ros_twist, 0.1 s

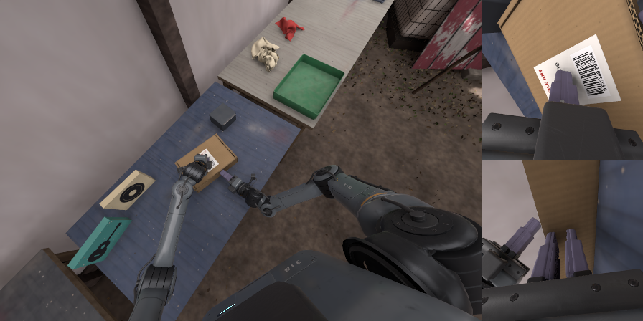R 451 -51 56, 90 35 -25, -23 -10 -97, 14. L 553 -4 90, 50 -29 -81, -70 41 -58, 0. Base. Camera 208 -26 871, 30 -16 -94, -47 -88 0

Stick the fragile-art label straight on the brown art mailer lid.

right_twist: {linear: {x: 0.000, y: 0.000, z: 0.000}, angular: {x: 0.00, y: 0.00, z: 0.00}}
right_gripper: {position: 0.013}
left_twist: {linear: {x: -0.084, y: -0.016, z: -0.002}, angular: {x: 0.00, y: 0.00, z: 0.00}}
left_gripper: {position: 0.000}
cmd_vel: {linear: {x: 0.000, y: 0.000}, angular: {z: 0.00}}
